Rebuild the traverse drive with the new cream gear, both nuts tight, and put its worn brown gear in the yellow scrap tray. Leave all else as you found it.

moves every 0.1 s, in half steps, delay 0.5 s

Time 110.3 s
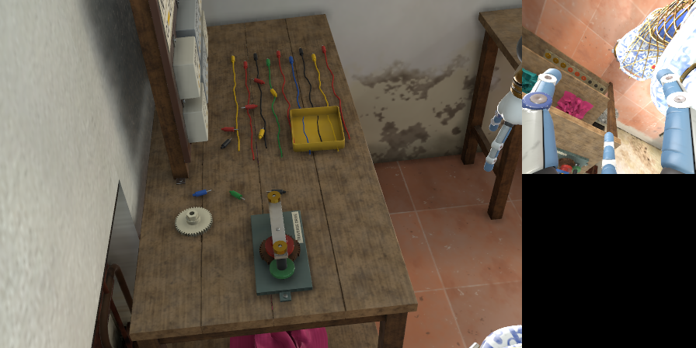C541 R618714507500600500519500402142t500418647i571541647m429541647e683630463

hold
R497486497500504500500t500506500i495497500m505497500
R492466491500512500500t500512500i490494500m510494500
R476454473500536500500t500511500i490494500m510494500
R454450450500568500500t500509499i491495499m509495499
R441458427500588500500t500506500i491495500m509495500
R440468417500596500500t500505500i490495500m510495500
R446476411499600501500t500506500i490494500m510494500
R450482404499602501500t500507500i490494500m510494500
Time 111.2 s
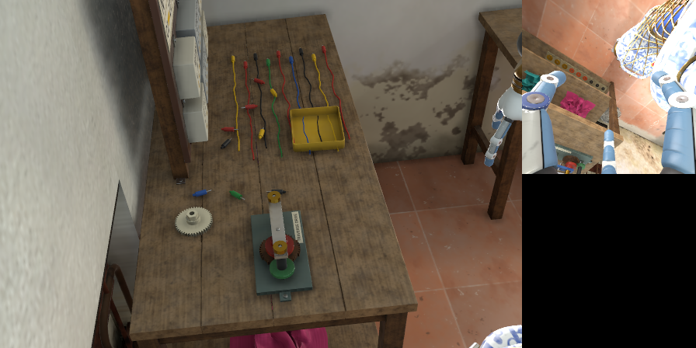C541 R616709506500600500512500401130t500427647i563536647m437536647e684630463

R456486402499602501500t500508500i490494500m510494500
R461488401497604503500t500508500i490494500m510494500
R458488400497606503500t500508500i490494500m510494500
R452490403497606500500t500508500i490494500m510494500
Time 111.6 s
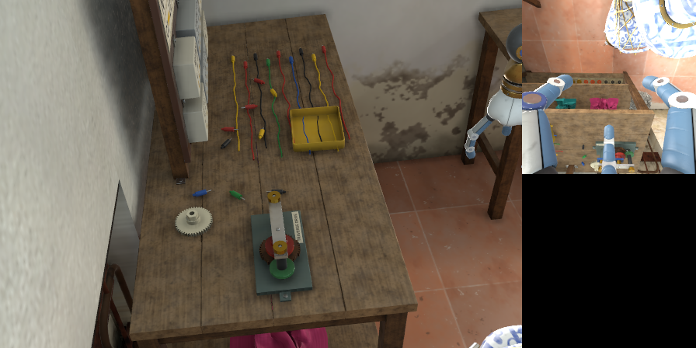C541 R605701490500600502450501413107t500435647i552530647m448530647e678627456

R446494406497604500500t500509500i489494500m511494500
R445496407499606501500t500511500i489494500m511494500
R446498406498608504500t500512500i495497500m505497500
R446500406498606504500t500512500i495497500m505497500
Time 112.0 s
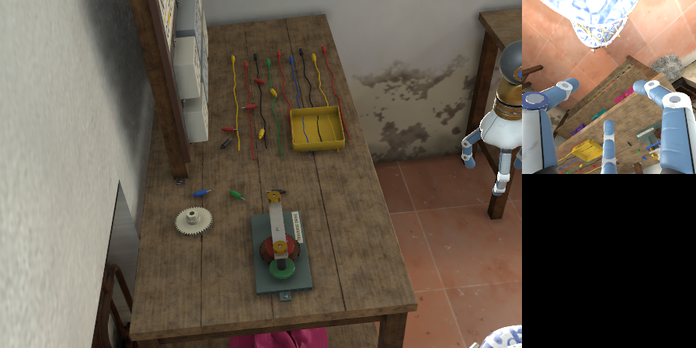C541 R596698469500600501404500472082t500445647i540523647m460523647e675626451

R445500404499606501500t500512500
R443502405499608501500t500505498i491495497m509495497
R443506405498606504500t500516494i478487489m522487489
R446508406498606504500t500502499i498499499m502499499
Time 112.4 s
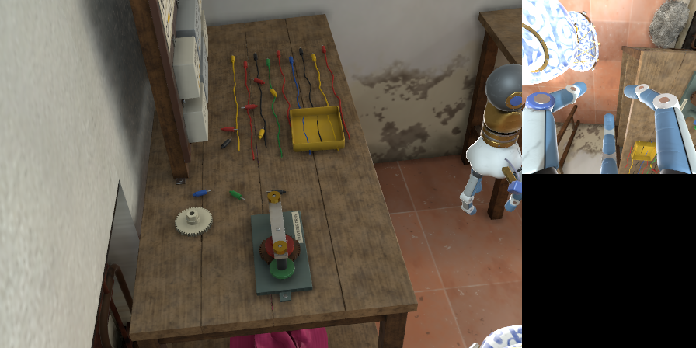C541 R585697449501600501412500548056t500457647i528516647m472516647e666625448

R446512406499606501500t500509498i493496497m507496497
R445516407499606501500t500495503i513507505m487507505
R447524410500600503500
R450530416500596503500
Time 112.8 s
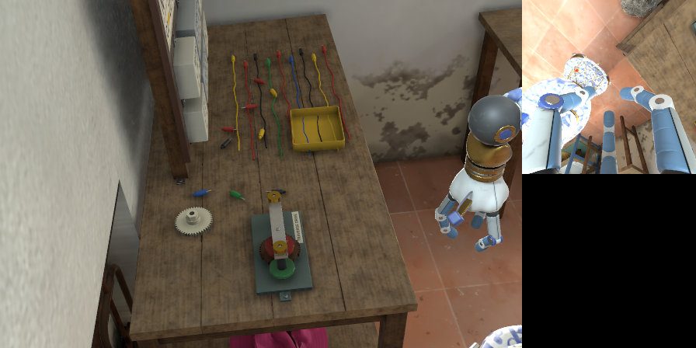C541 R573697429501600501472499596037t500469646i521512645m479512645e654625445

R461536433500574503500t500498501
R475538458499546501500
R488526481499522501500
hold
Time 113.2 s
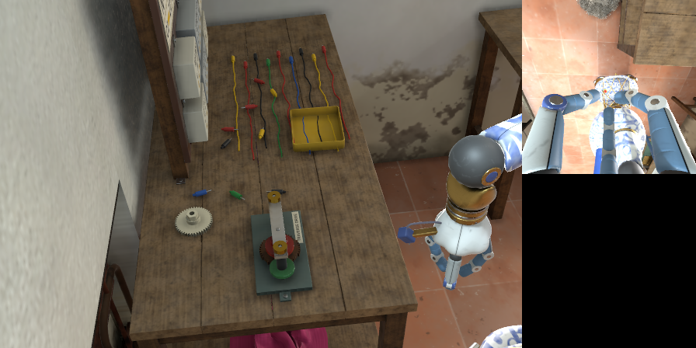C541 R562700409501600501547499588028t500475645i518510644m482510644e639628440

R500502500500502503500
hold
hold
B502498500
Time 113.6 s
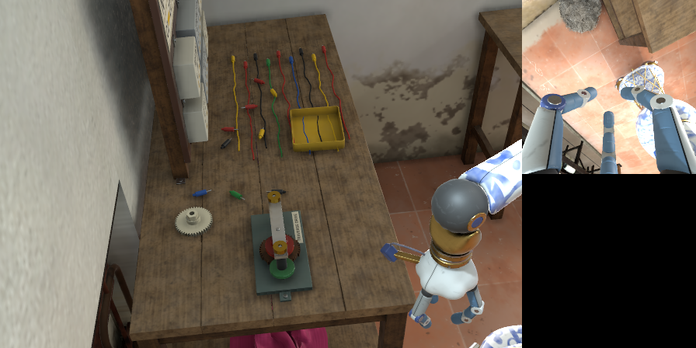C541 R555707397501600500581499558041t500471646i525514646m475514646e627633433

B506492500
B512483500
B519475500
B525468500
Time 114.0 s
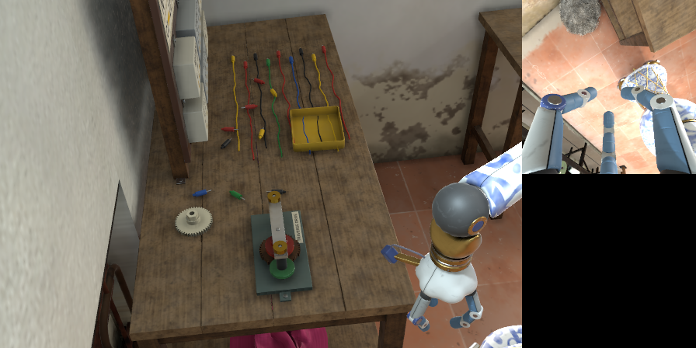C541 R555708397500600500583500556041t500471647i525514646m475514646e627633433

B530461500
R499500501 B534456501
B537451501
B540448500
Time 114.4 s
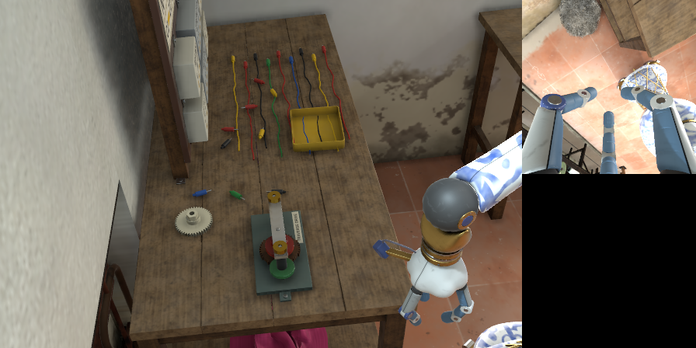C541 R551708401500600500582500557041t500471647i525514646m475514646e624633436

B541446500
B542445500
B541446501
B540448500
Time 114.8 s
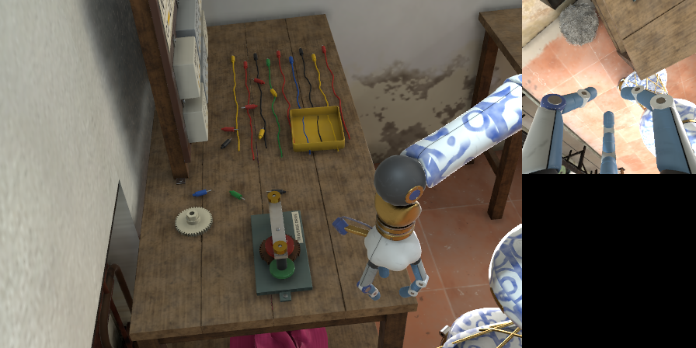C541 R535708415500600500582500557041t500471647i525514646m475514646e609633449

B537452500
B533456500
B529461501
B524468500
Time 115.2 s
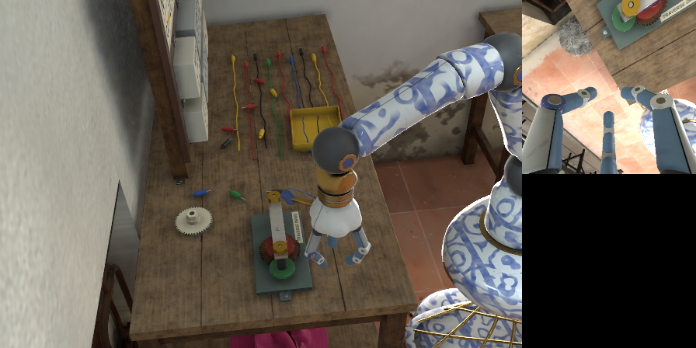C541 R513708434500600500582500557041t500471647i525514646m475514646e588633468

B519476500
B513484500
B506492500
hold
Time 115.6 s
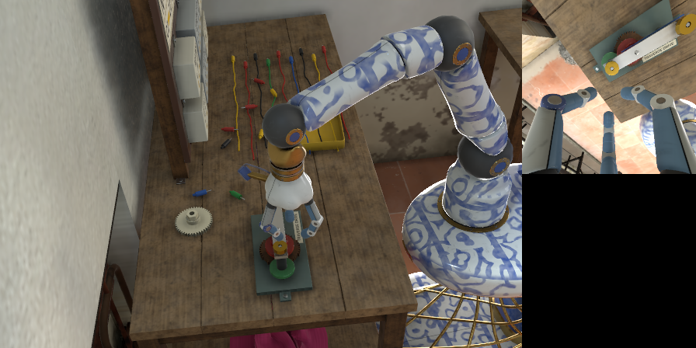C541 R494708451500600500582500557041t500471647i525514646m475514646e568633486

hold
hold
hold
hold
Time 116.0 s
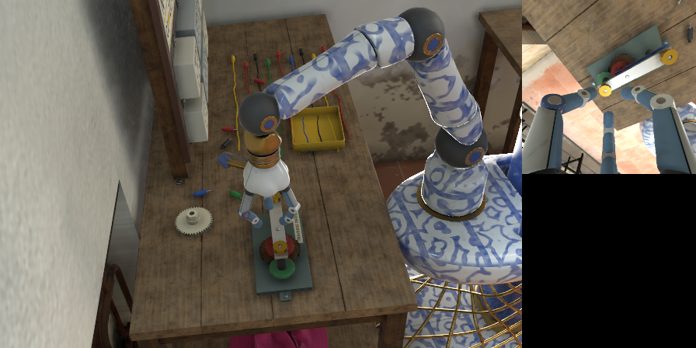C541 R485708459500600500582500557041t500471647i525514646m475514646e558633495

R510510488e508498490
R521522478e514498482
R521536478499500499500e509500481
R512548486e502502485
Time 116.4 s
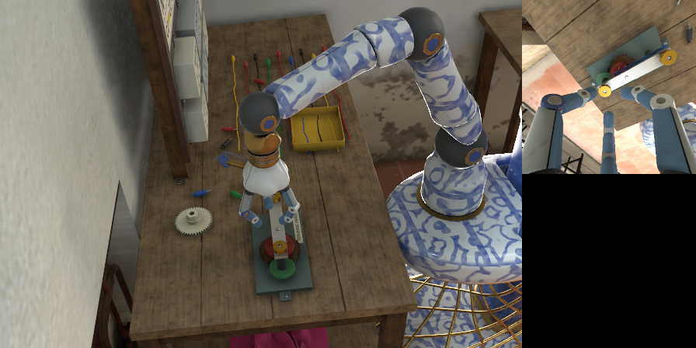C541 R485708459500600500582500557041t500471647i525514646m475514646e557633495

R505554493
R503554497
R501544499
R500530500
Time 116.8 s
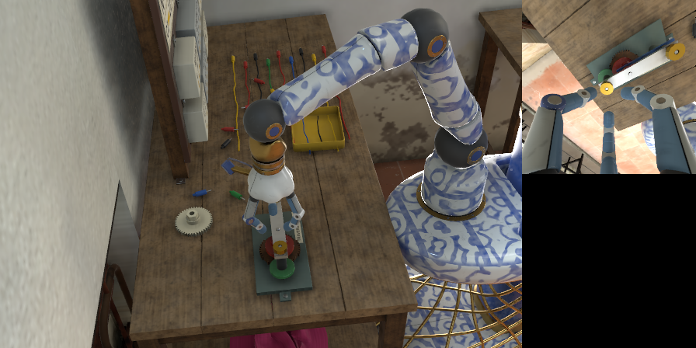C541 R488711456500600500582500557041t500471647i525514646m475514646e559632494

R500514500
R501504501
hold
hold
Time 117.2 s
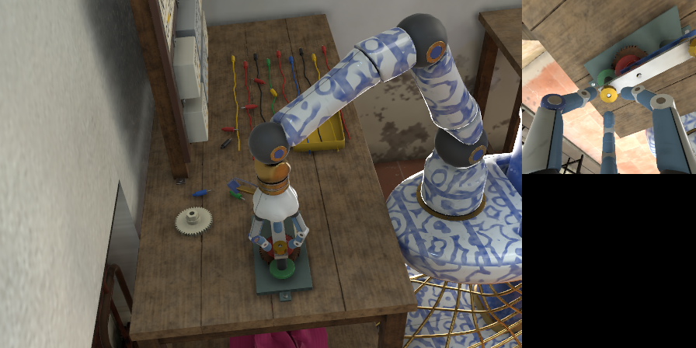C541 R489723455501600500582499557041t500471647i525514646m475514646e558633491

hold
R500502500
R500504500
R500504500
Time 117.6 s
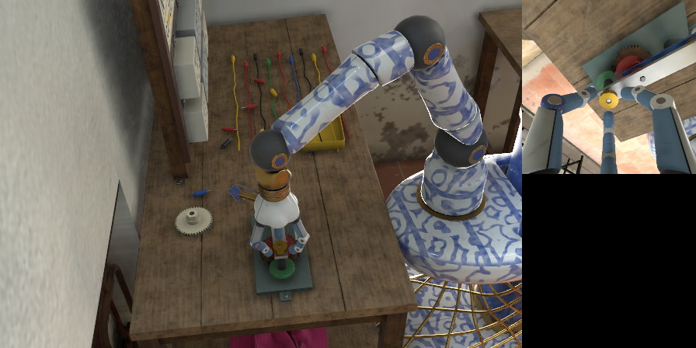C541 R489725455501600500582500557041t500471647i525514646m475514646e557634490

R500504500
R500504500
R500504500
R500504500
R499504501
R499504501
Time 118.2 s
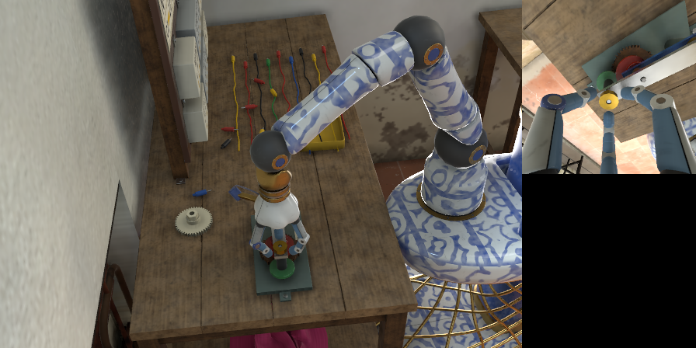C541 R489726455501600500582500557041t500471647i525514646m475514646e557634490

R500504500
R500500500i501500501
hold
Ri501501501
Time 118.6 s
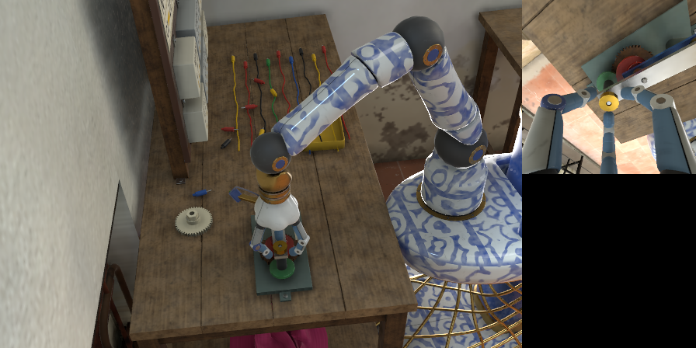C541 R489727455501600500582500557041t500471647i525514646m475514646e556634490

R500500500i501501501
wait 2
R500498500i501501501
R500496500t500503500i498499501m502500501
Rt500508500i496498500m506497500
Rt500505500i495497499m508495500
Rt500505500i495497499m504497500
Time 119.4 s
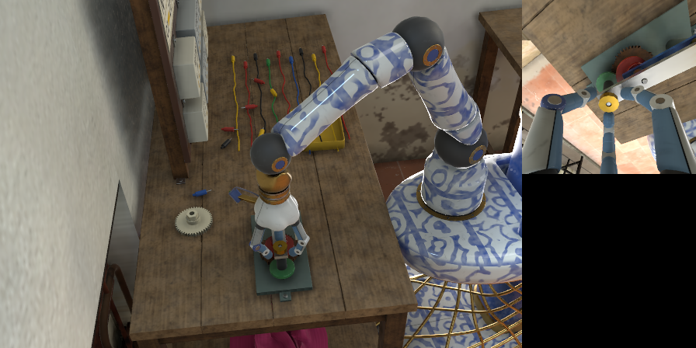C541 R489727455500600500582500557041t500471647i524514646m475514646e556634490

Rt500504500i495497500m504498500
Rm500501500
Rt500503499i497498499m505497498
Rt500506497i493496496m509494496
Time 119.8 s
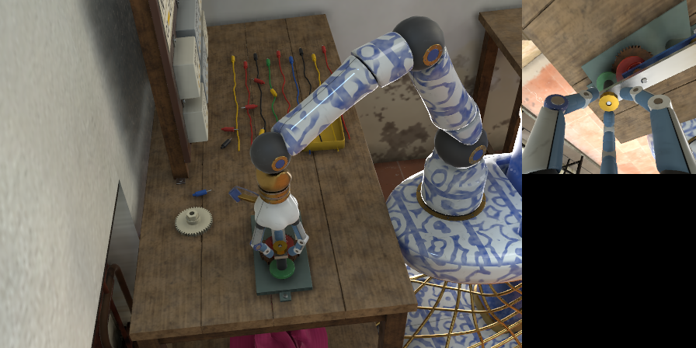C541 R489727455501600500582500557034t500476647i522513647m478513647e556634490

Rt500507496i492495495m511493495
Rm510494495
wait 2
R500498500499450501500t500508497i491495496m511494495
R500498500499400501500t500509496i489494495m512493494
R500498500500378500500t500510496i488493494m514493493
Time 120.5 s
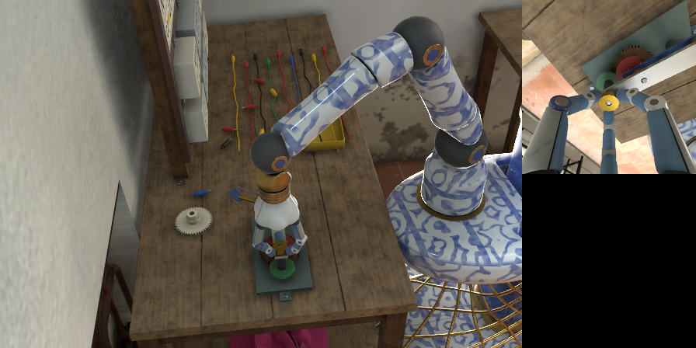C541 R489727455501600500582500557026t500479646i518510646m482510646e556634490

R500498500500378500500t500512495i487491493m516492492
R500498500500378500500t500513494i485490491m518491490
R500498500500378500500t500514494i484490491m519491490
R500498500500378500500
R501498501500376500500i485490491
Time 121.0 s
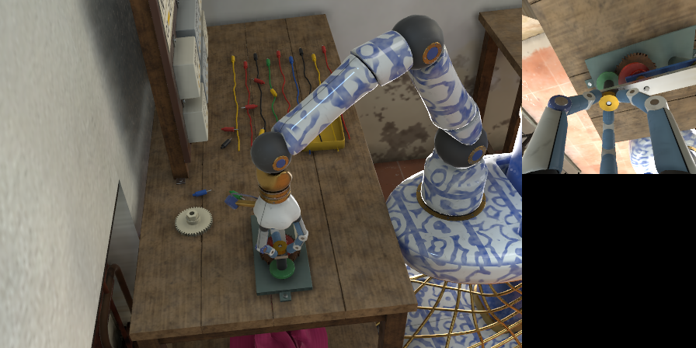C541 R489727455500600499558500582025t500479646i517511646m482509646e556634491

R501498501500376500500t500513494i485489491
R500498500499380499500
R499498501499380499500e486504521
R499498501500376500500
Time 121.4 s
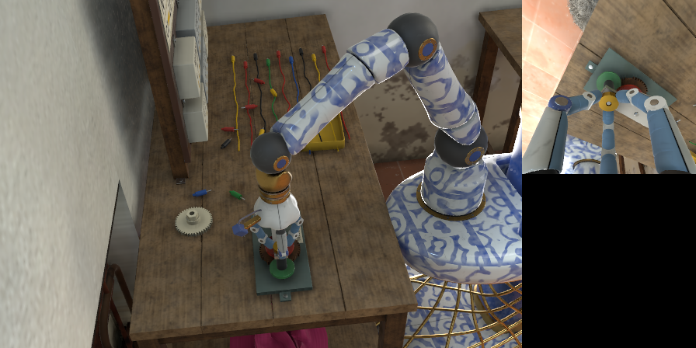C541 R489727455500600500472500596024t500480646i517511645m482509646e554634494

R500498500500378500500
R500498500500378500500
R500498500500378500500
R500500503500378500500
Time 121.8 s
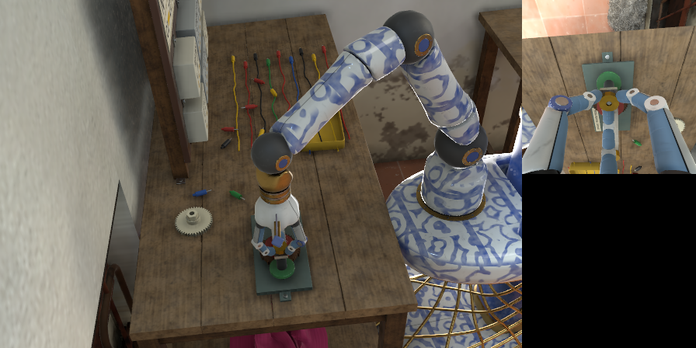C541 R489727454500600500408500538024t500480646i517511645m482509646e553635497

R499500501500378500500e485508525
R500498500500378500500
R500498500500380500500
R500500500500380500500
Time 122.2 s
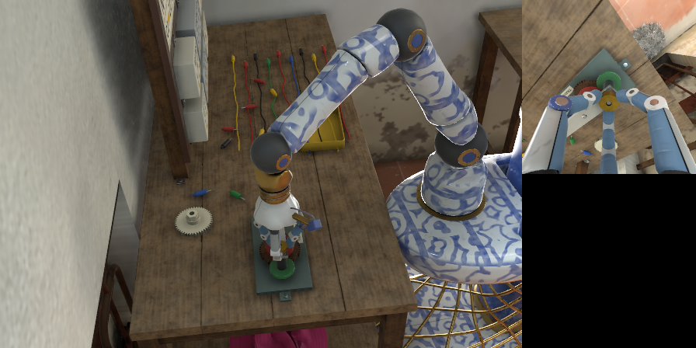C541 R489727454500600500413500451024t500480646i517510645m482509646e550635501

R499500501501378499500
R499500501501380499500
R500500500500378500500e476514530
R500500500499378499500
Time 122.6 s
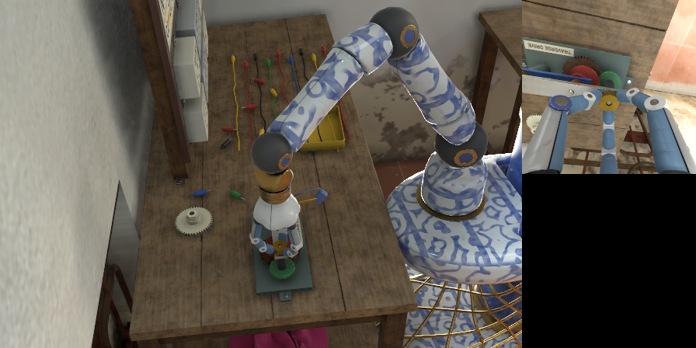C541 R489727454500600500485500401024t500480646i517510646m483509646e548637505

R500500500499378499500
R500500500500380500500t500510496i489491494m514494493
R500500500500378500500t500503499i496497498m505498498
R500500500500396500500t500499500i501500500m499500500
